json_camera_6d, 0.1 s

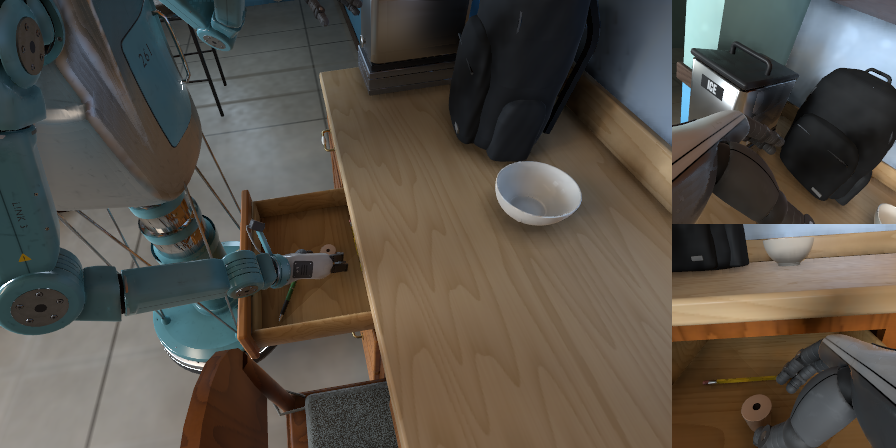R -28 72 827, 19 -8 98, 98 12 -18, 51, tips 15 13 124, 21 80 125, 4 80 125. L 9 -417 721, 73 68 1, -55 59 -59, 96, tips 15 12 123, 21 -106 124, 4 -106 125. Camera 736, -7 -63 -77
{"right": {"position": [-0.028, 0.072, 0.827], "rotation": [0.103, -0.990, -0.100, 0.975, 0.120, -0.185], "gripper": 0.051, "thumb": [0.015, 0.013, 0.124], "index": [0.021, 0.080, 0.125], "middle": [0.004, 0.080, 0.125]}, "left": {"position": [0.009, -0.417, 0.721], "rotation": [0.405, -0.428, -0.808, -0.548, 0.593, -0.590], "gripper": 0.096, "thumb": [0.015, 0.012, 0.123], "index": [0.021, -0.106, 0.124], "middle": [0.004, -0.106, 0.125]}}

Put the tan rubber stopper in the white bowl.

{"right": {"position": [-0.022, 0.070, 0.850], "rotation": [0.097, -0.989, -0.107, 0.977, 0.115, -0.177], "gripper": 0.051, "thumb": [0.016, 0.013, 0.124], "index": [0.021, 0.080, 0.125], "middle": [0.004, 0.079, 0.125]}, "left": {"position": [0.009, -0.417, 0.721], "rotation": [0.405, -0.428, -0.808, -0.549, 0.593, -0.589], "gripper": 0.096, "thumb": [0.015, 0.012, 0.123], "index": [0.021, -0.106, 0.124], "middle": [0.004, -0.106, 0.125]}}
